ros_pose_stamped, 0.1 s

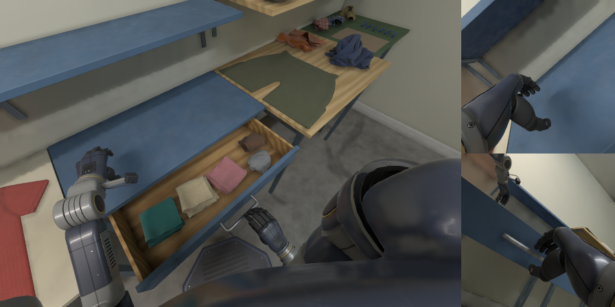R 219 -136 709, 81 36 -47, 43 19 88, 36, tips 15 22 124, 21 72 125, 4 72 125, -12 73 122, -28 75 109. L 494 267 875, 46 8 -88, -87 -14 -47, 68, tips 15 -5 124, 21 -88 126, 4 -88 125, -12 -89 121, -27 -89 109. Base. Head -18 56. Camera 99 -21 1374, 53 -17 -83, -31 -95 0
right_pose: {position: {x: 0.2188, y: -0.1355, z: 0.7094}, orientation: {x: 0.466, y: 0.719, z: 0.433, w: 0.280}}
right_gripper: {position: 0.0355}
right_thumb: {thumb_x: 0.0151, thumb_y: 0.0216, thumb_z: 0.1239}
right_index: {index_x: 0.0210, index_y: 0.0720, index_z: 0.1251}
right_middle: {middle_x: 0.0042, middle_y: 0.0723, middle_z: 0.1251}
right_ring: {ring_x: -0.0123, ring_y: 0.0727, ring_z: 0.1216}
right_little: {little_x: -0.0276, little_y: 0.0746, little_z: 0.1090}
left_pose: {position: {x: 0.4945, y: 0.2672, z: 0.8752}, orientation: {x: -0.739, y: 0.628, z: -0.156, w: 0.185}}
left_gripper: {position: 0.0680}
left_thumb: {thumb_x: 0.0150, thumb_y: -0.0049, thumb_z: 0.1243}
left_index: {index_x: 0.0209, index_y: -0.0876, index_z: 0.1258}
left_middle: {middle_x: 0.0040, middle_y: -0.0881, middle_z: 0.1254}
left_ring: {ring_x: -0.0124, ring_y: -0.0889, ring_z: 0.1213}
left_little: {little_x: -0.0273, little_y: -0.0891, little_z: 0.1092}
base: {forward: 0.0000, left: 0.0000, turn_left: 0.000}
head: {pan: -0.315, tilt: 0.976}

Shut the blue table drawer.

right_pose: {position: {x: 0.2348, y: -0.1291, z: 0.7088}, orientation: {x: 0.465, y: 0.716, z: 0.436, w: 0.282}}
right_gripper: {position: 0.0359}
right_thumb: {thumb_x: 0.0152, thumb_y: 0.0213, thumb_z: 0.1239}
right_index: {index_x: 0.0210, index_y: 0.0722, index_z: 0.1251}
right_middle: {middle_x: 0.0042, middle_y: 0.0716, middle_z: 0.1253}
right_ring: {ring_x: -0.0124, ring_y: 0.0734, ring_z: 0.1215}
right_little: {little_x: -0.0277, little_y: 0.0747, little_z: 0.1091}
left_pose: {position: {x: 0.4945, y: 0.2673, z: 0.8750}, orientation: {x: -0.739, y: 0.628, z: -0.156, w: 0.185}}
left_gripper: {position: 0.0679}
left_thumb: {thumb_x: 0.0151, thumb_y: -0.0050, thumb_z: 0.1243}
left_index: {index_x: 0.0209, index_y: -0.0878, index_z: 0.1258}
left_ring: {ring_x: -0.0126, ring_y: -0.0886, ring_z: 0.1221}
left_little: {little_x: -0.0276, little_y: -0.0912, little_z: 0.1091}
head: {pan: -0.312, tilt: 0.975}
